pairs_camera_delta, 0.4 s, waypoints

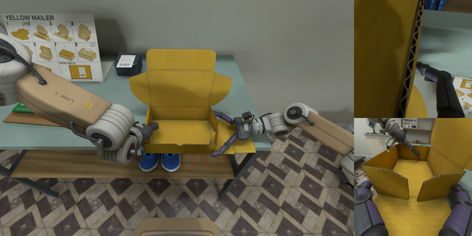R 119 50 588, -98 11 17, 2 -78 62, 126, tips 0 -92 134, 0 91 135. L -106 27 601, 14 -19 97, -98 12 17, 3, tips 0 12 144, 0 -7 145. Base. Head 0 50. Camera 517, 0 -64 -77

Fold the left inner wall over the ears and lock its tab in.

R: position x=+0 y=+1 z=+0 thumb thumb_x=+0 thumb_y=+0 thumb_z=+0 index index_x=+0 index_y=+0 index_z=+0 | L: position x=-1 y=+0 z=-1 rotation rx=+0.1 ry=-0.1 rz=+0.1 grip=-3 thumb thumb_x=+0 thumb_y=-27 thumb_z=-16 index index_x=+0 index_y=+40 index_z=-31 | base forward=+0 left=+0 turn_left=-0.1
